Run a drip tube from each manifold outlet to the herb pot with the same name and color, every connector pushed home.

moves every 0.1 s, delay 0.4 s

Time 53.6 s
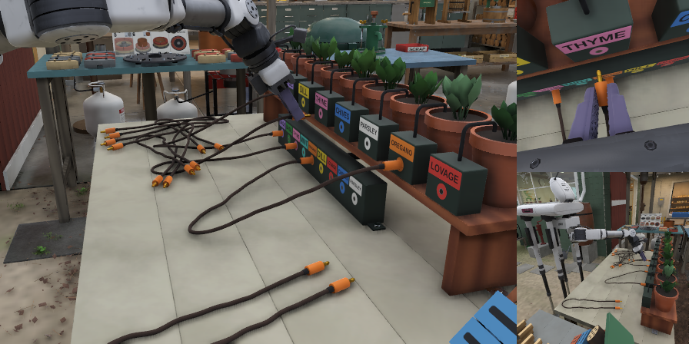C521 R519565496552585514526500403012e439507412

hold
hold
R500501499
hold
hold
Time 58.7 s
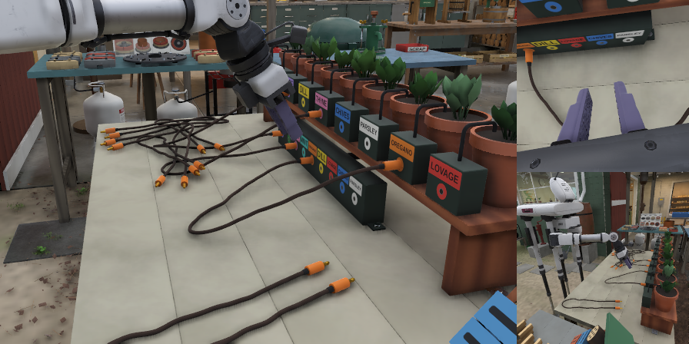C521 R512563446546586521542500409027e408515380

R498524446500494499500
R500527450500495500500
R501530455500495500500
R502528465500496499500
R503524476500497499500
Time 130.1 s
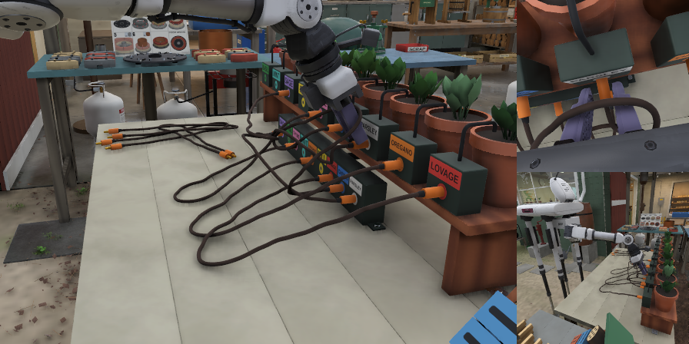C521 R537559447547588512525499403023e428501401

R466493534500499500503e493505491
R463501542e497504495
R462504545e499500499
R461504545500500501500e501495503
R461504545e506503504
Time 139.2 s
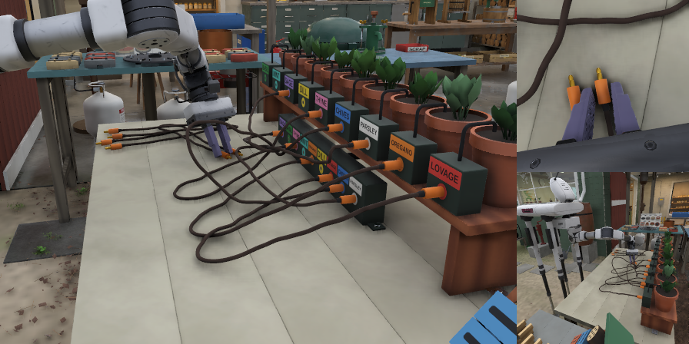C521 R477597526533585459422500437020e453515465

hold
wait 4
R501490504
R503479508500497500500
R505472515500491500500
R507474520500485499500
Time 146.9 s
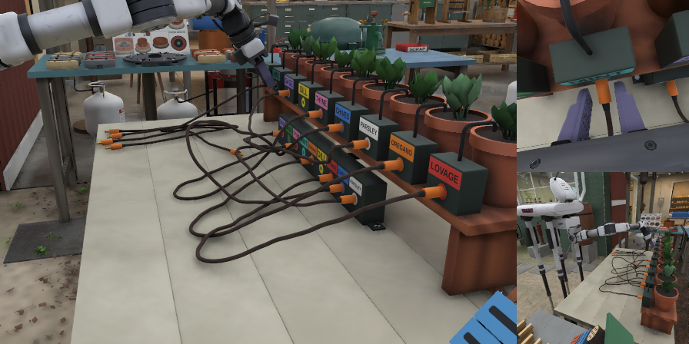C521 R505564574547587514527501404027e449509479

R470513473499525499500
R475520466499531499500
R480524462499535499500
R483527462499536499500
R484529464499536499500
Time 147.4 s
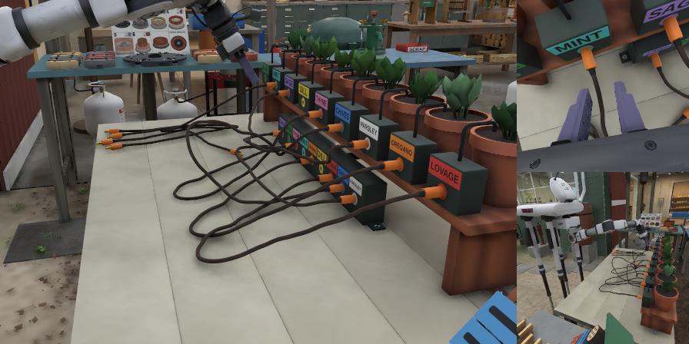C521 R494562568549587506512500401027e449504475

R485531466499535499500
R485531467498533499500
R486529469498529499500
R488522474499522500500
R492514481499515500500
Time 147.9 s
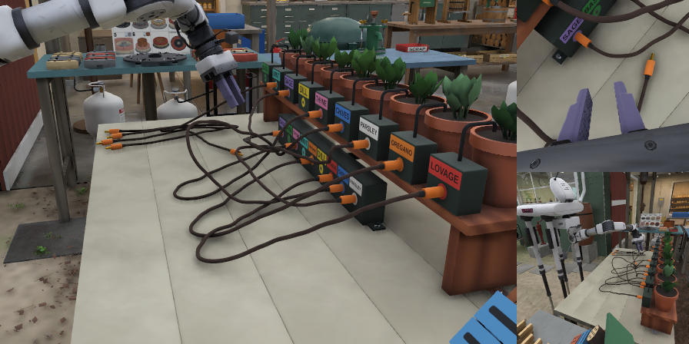C521 R484576548545585474449501414027e449506475

R496506490
R499502497500502500500
hold
hold
hold
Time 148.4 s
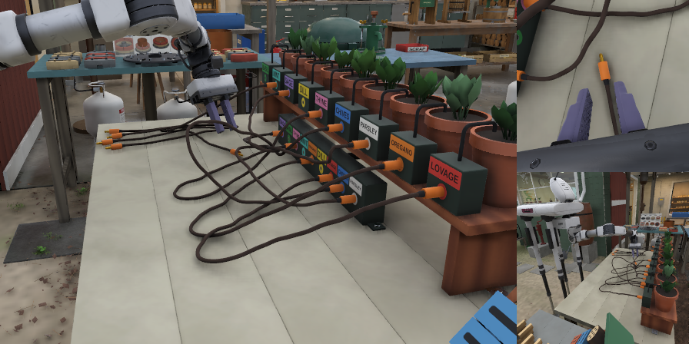C521 R479585536534584458423500436027e451511474

hold
R501500500
R502500500
hold
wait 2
R505508493
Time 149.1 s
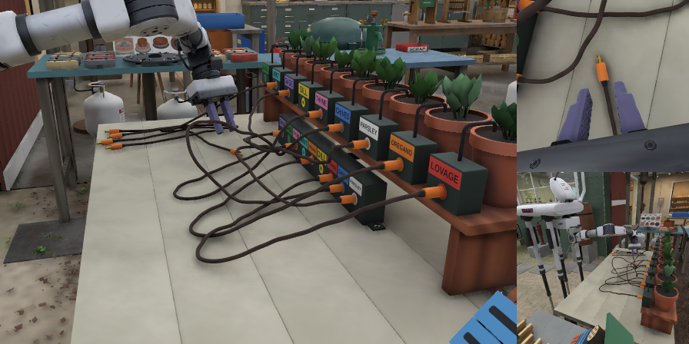C521 R479585536534584459423500436027e451510473

R510516487500499500500
R512521484500498501500
R510520488501498501500
R507519492
R504516495
R501509498
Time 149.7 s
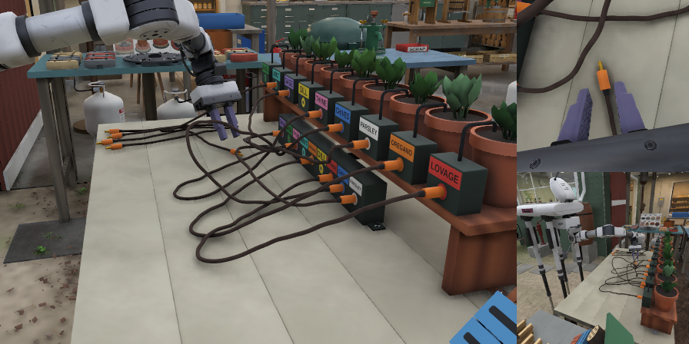C521 R482590532534584459424500435027e452513470

R500503499
hold
R500500500500500500473
hold
hold
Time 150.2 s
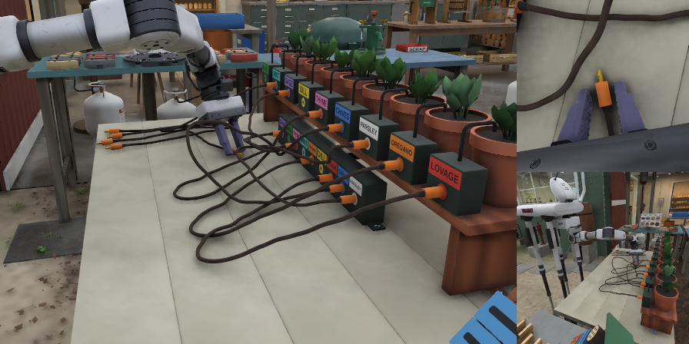C521 R484597530534585460424500435027e453516468

hold
hold
hold
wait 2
R496490499
R492477498500499500500
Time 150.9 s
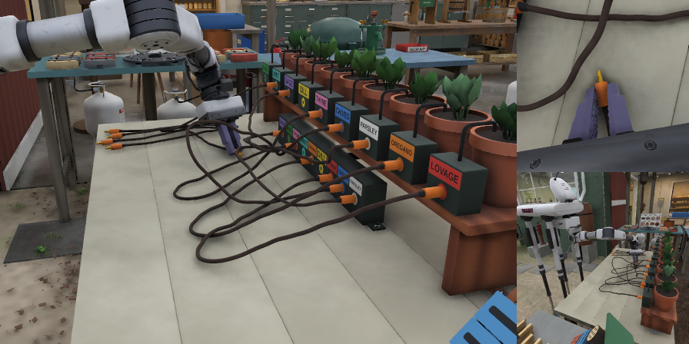C521 R484597530534585460424500435012e453516468

R490462496500493500500
R491454495500486500500
R496452493500482500500
R501454492500481500500e493476470
R510459488500481500500e495488465
R517465484500481500500e496495462
R525475480500481500500e497504459
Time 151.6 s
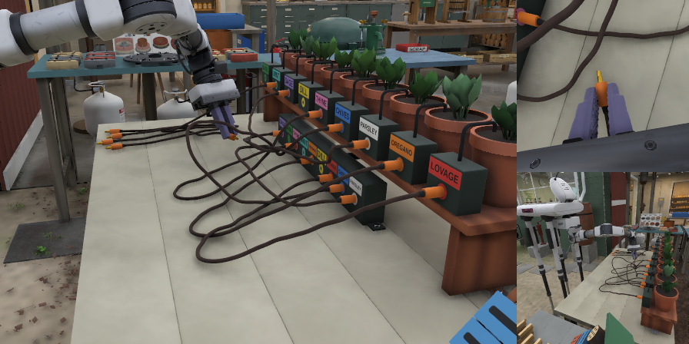C521 R481584529538585463431500428012e451507463

R529485478500481499500e497509459
R532497477500481499500e496511461
R533505477500480499500
R532514478500480500500
R530520480500480500500
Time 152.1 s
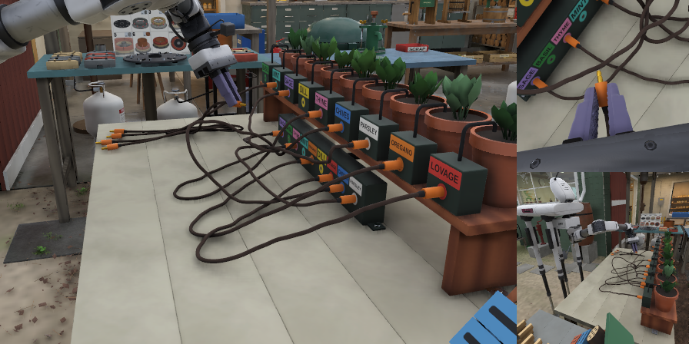C521 R488564521548585480461500408012e448502441

R528528483500481500500
R525533486500481499500
R521538490500481499500
R517540494500482500500
R511536498500486500500
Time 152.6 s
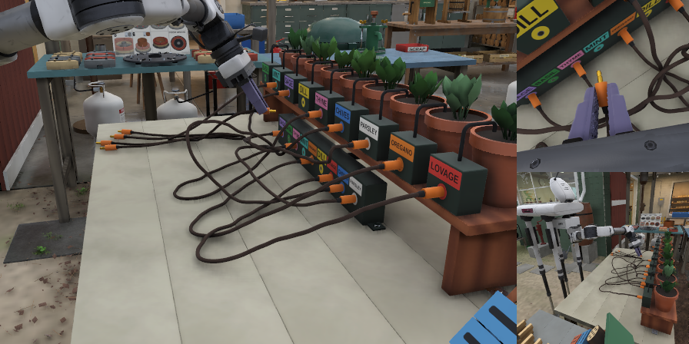C521 R504569511553585497494500400012e446509425

R507527501500490500500
R503515502
R501506501500498500500
hold
hold
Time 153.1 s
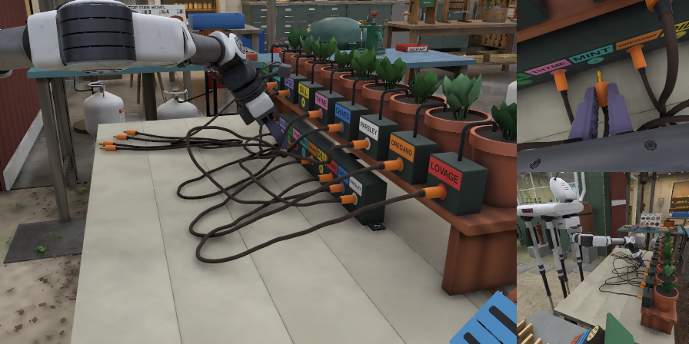C521 R512587507551585512523500403012e445520419

hold
hold
hold
hold
hold
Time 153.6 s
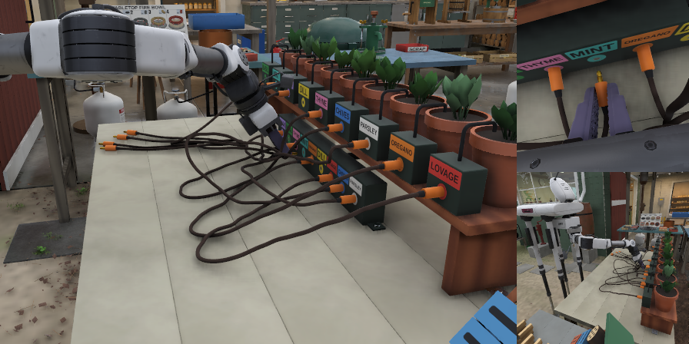C521 R513590508551585514526500403012e445521419

R505500500501500496500
R509500501502500493500
R511501502
R510501502
R511500502
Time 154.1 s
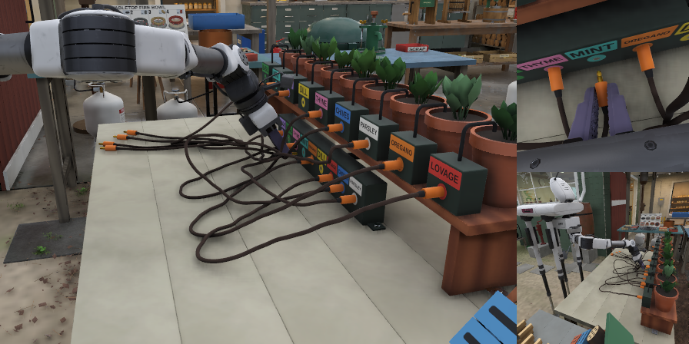C521 R513590508551585514526500403012e445522419

R511500502
R513500502
R516500502
R516499502
R518499502
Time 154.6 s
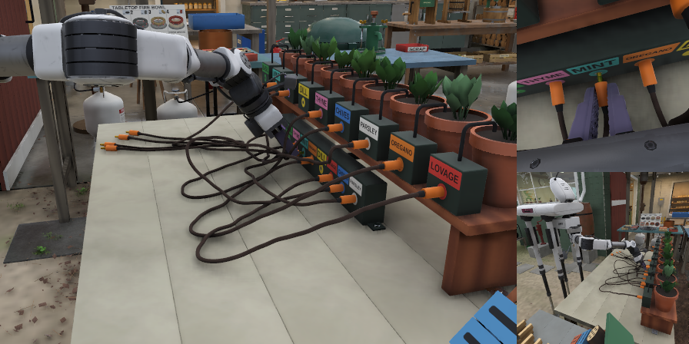C521 R517590509555582515526500403012e446523419

R518499502
hold
hold
hold
hold
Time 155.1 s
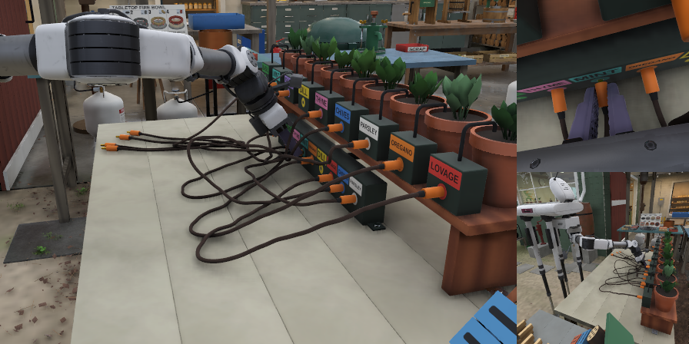C521 R519590509553583514525500403012e447523422

hold
hold
R514499501
hold
R515499501
R516499501
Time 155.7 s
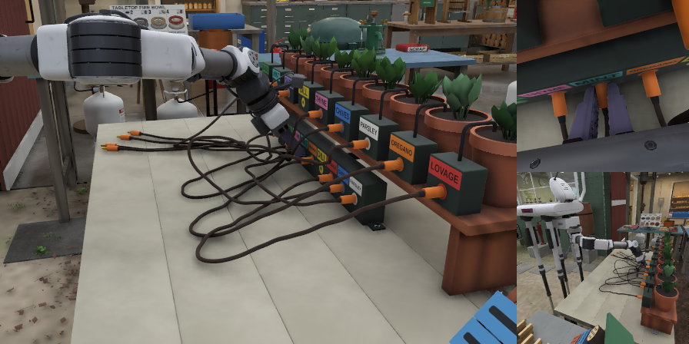C521 R520590510554583515525501403012e447524422

hold
hold
R517500501
R518500501
hold
R518500501
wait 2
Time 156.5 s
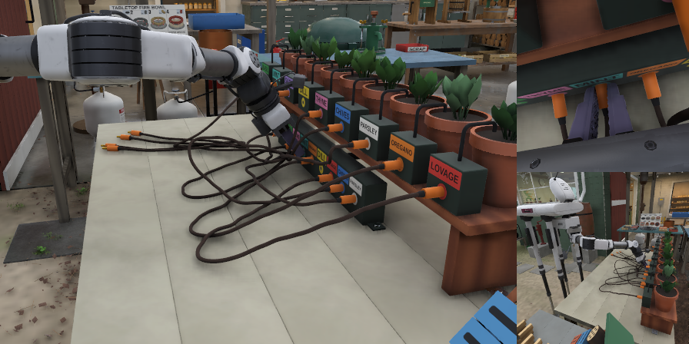C521 R520590510554583515525501403012e447524422

R519500501
R520500502
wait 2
R512500501500500498500
R505500500500500499500
R500500499
R497500499500500500500
R497500499
hold
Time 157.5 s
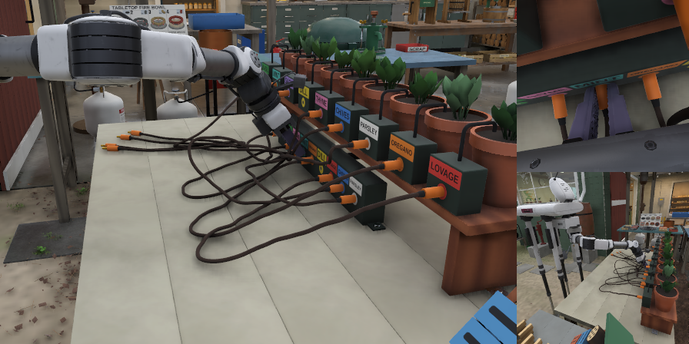C521 R520590510554583515526501403012e447524422

hold
R500499500500500500500 B500500500
hold
hold
hold
R500500500500500500500
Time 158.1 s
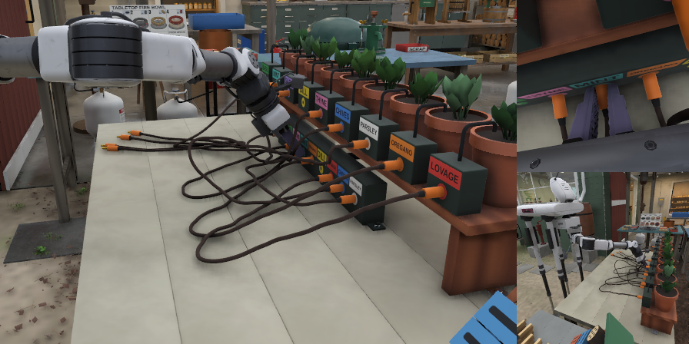C521 R520590510555582515525501403012e447524421

hold
hold
hold
R500500500500500500515
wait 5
R498498500500499502500
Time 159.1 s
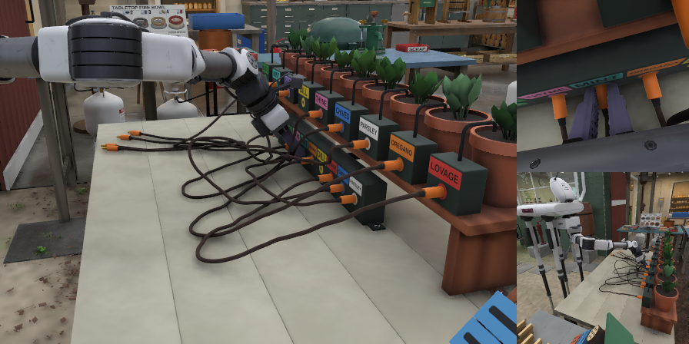C521 R520590510556582515525501403012e447524421

R491489498499499503500
R482479496499497503500
R469472499499488501500
R458473504500478501500
R450481514500470500500
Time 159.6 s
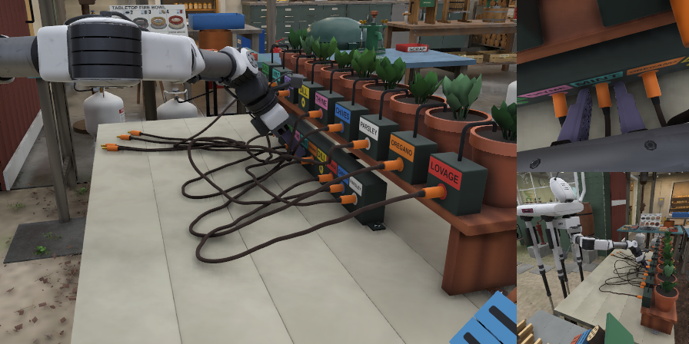C521 R519589510555582515525501403027e447523421

R447490522500466500500
R448498528499464500500
R452501530499464501500
R455503531500464501500
R456504532500464501500
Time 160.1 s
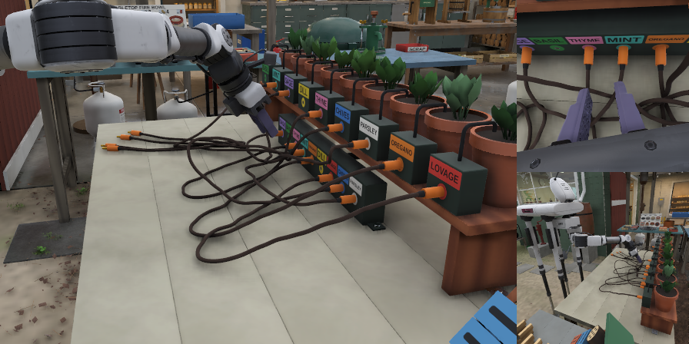C521 R498578513545583533559500419027e440517409

R458505532500464500500
R459504532500464500500
R460505531500464500500
R460505531500464500500
R460505532500464500500
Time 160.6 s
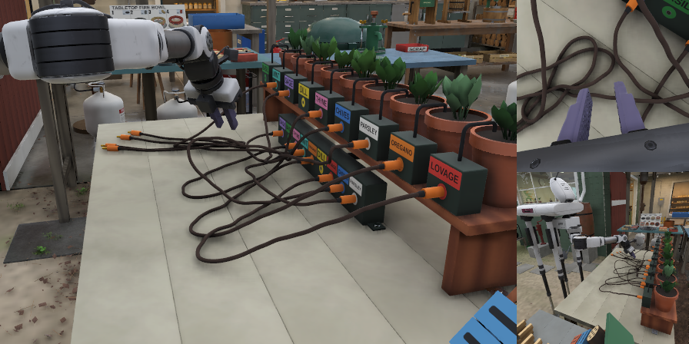C521 R475579528517584552595500468027e441521410

R459504532500464500500
R459504532500464500500
R458505533500464499500
R456506534500464499500
R455505535500464499500
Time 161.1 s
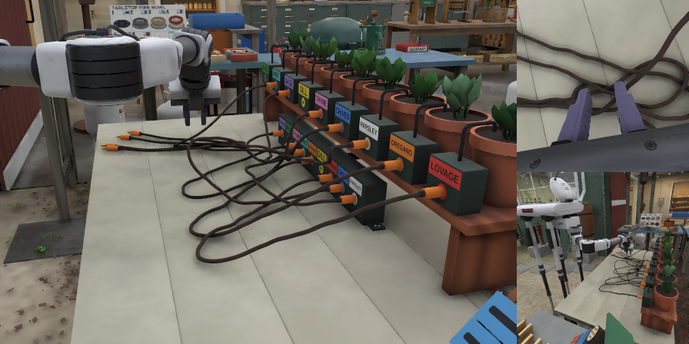C521 R455581544483584552595501530027e448531423

R454505535500466500500
R457505533500470500500
R465504526500477500500
R475503518500484500500
R488502509500492499500
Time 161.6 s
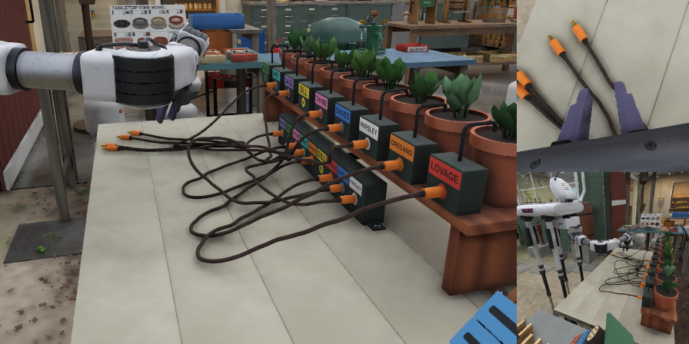C521 R433584560457584532560500580027e454536450

R496501503
R500500500500500500500
hold
hold
R496505501
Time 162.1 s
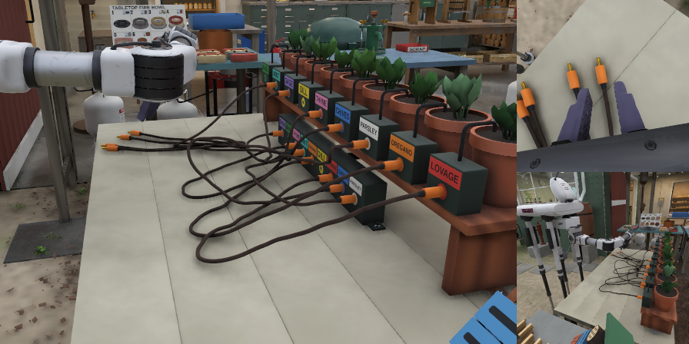C521 R422585568451585520538500592027e454538465

R490513503
R485520505500500499500
R485522506
R488521504
R493518502
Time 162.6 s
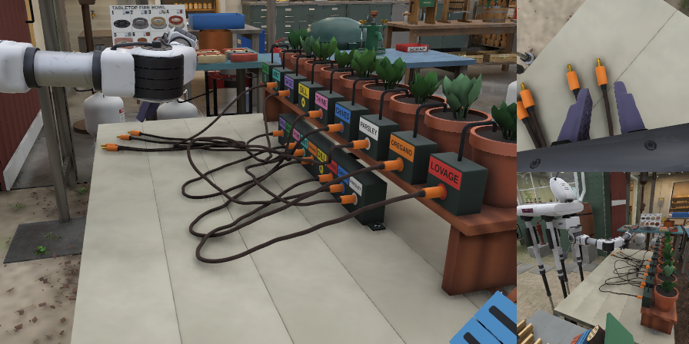C521 R420587569451585520538500592027e454539466

R497512501
hold
hold
R500500500500500500473
hold
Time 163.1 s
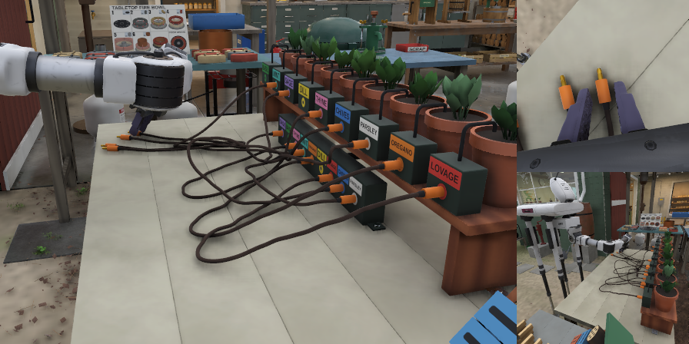C521 R415597570451585520538500592027e454543468

hold
hold
hold
hold
hold
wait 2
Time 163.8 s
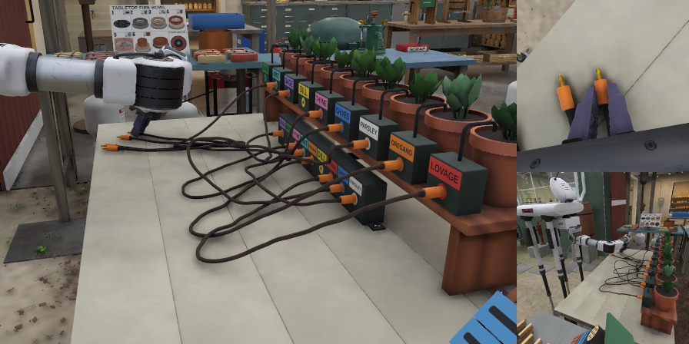C521 R415597570451585520538500592012e453543468

hold
hold
R499500501
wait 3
R505490501500502500500
R511480503500506500500
R520472506500515500500
R527472508500523500500
R531475510500529500500
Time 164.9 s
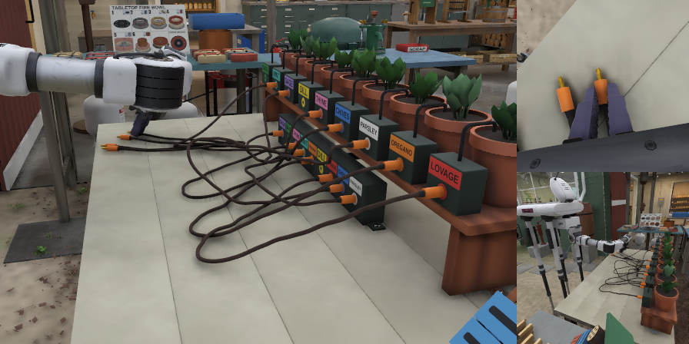C521 R414597571451585520538500592012e453543468

R533480511500531500500
R533484511500531500500
R533487511500531500500
R532490511500531500500
R532491510500531500500
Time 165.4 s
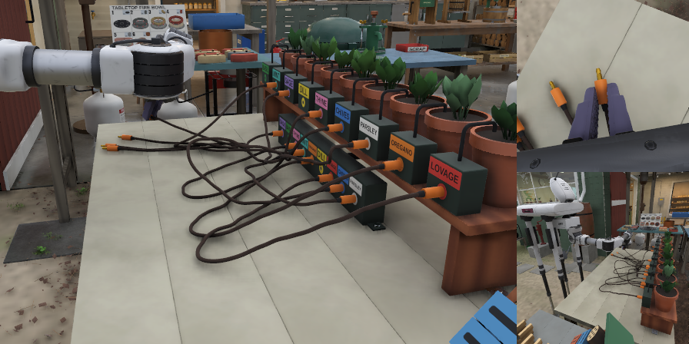C521 R426584574461585535567500574012e455534462

R532492510500531500500
R531492510501531500500
R530493510500531500500
R530492510500531500500
R531492510500531500500
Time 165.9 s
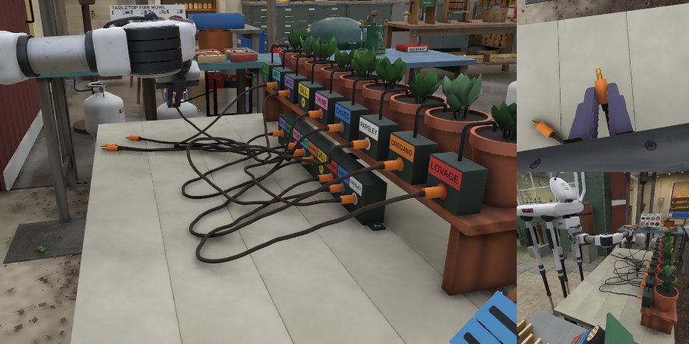C521 R442579580485585550596500529012e454523460

R531492510500531500500
R531492510500531500500
R531491511500532500500
R532491511500532500500
R532491511500531500500
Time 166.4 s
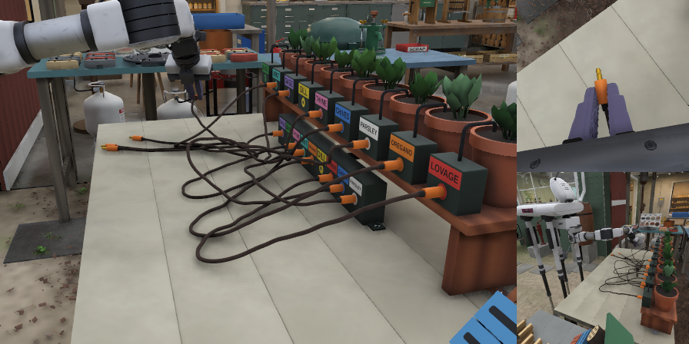C521 R458575585513585551597500476012e452513466

R534491510500531500500
R534490511500531500500
R535490511500531500500
R534490512500529499500
R529493509500523499500
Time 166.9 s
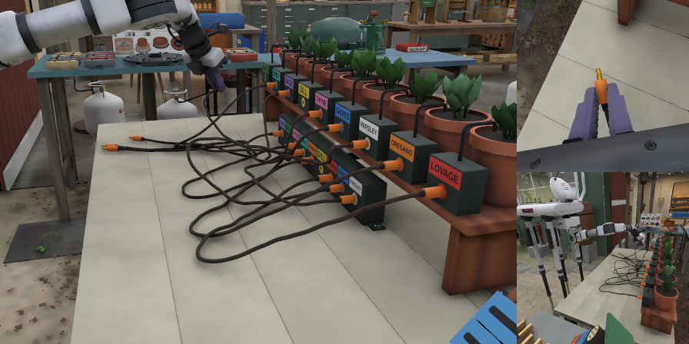C521 R472571591535585540574500433012e449508477

R522494507500516500500
R513497503500509500500
hold
hold
hold
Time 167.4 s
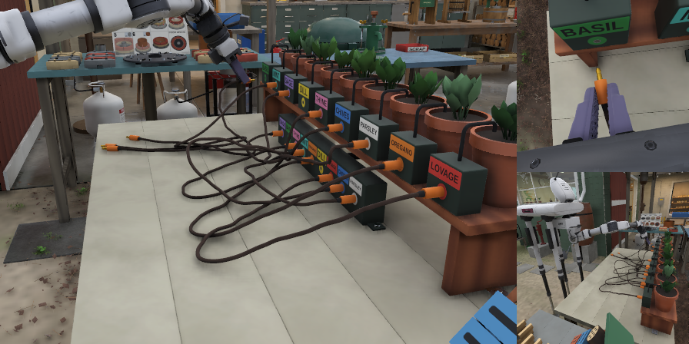C521 R490566597551584517531500405012e442510499

hold
hold
hold
hold
R503501501
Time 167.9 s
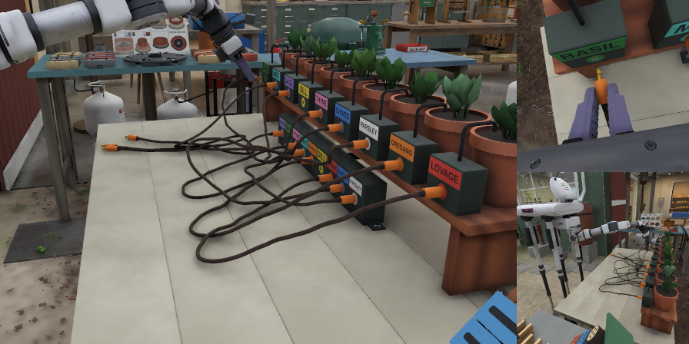C521 R492565597552584514526500403012e441510500

R506501502499500501500
R508501503
R509500502
R510500501
R512500500
R515501499
R519501499
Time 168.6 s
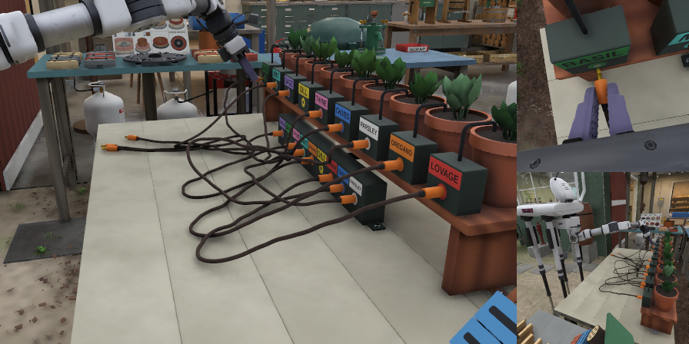C521 R495565598551585513526500403012e440512503

R521501498
R523501498
R522502498
hold
R520502497
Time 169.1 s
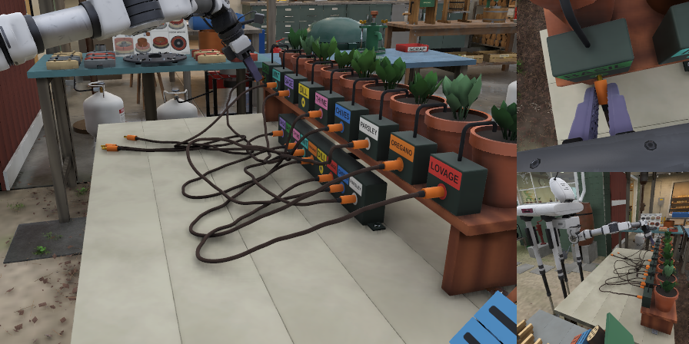C521 R497565599548587513527500404012e439514506

R519502497501502495500
hold
hold
R520501496
R521501496
hold
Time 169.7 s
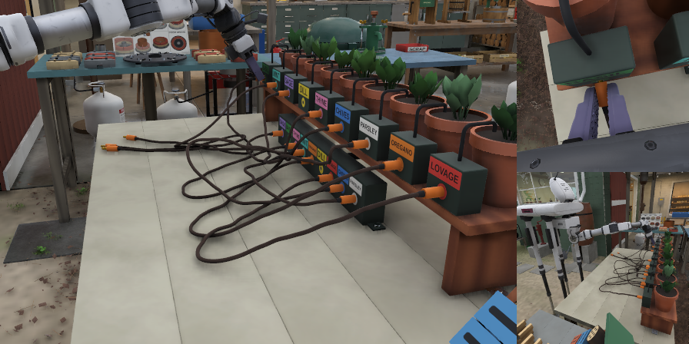C521 R499565599548587513527500404012e438514506

R520501495
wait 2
R512501497500501497500
R505501498500501498500
R501501499500501499500
R499501499500500500500
R499501498
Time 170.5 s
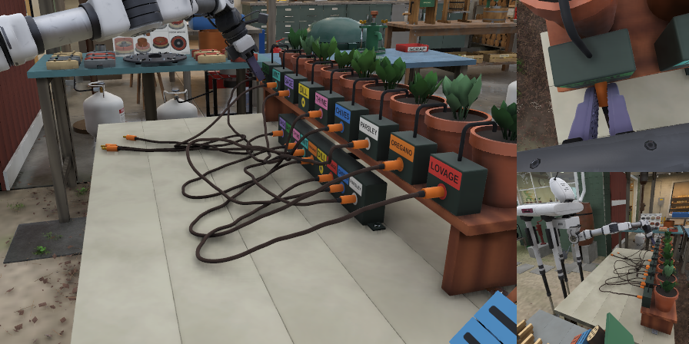C521 R499565599548587514527500404012e438514507

hold
hold
hold
R500500500500500500500
hold
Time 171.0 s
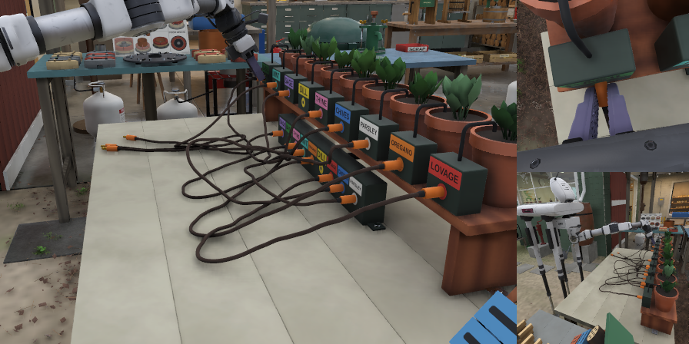C521 R499565599548587514528500404012e439514506

hold
hold
R499500500500500500515
hold
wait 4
R500499500
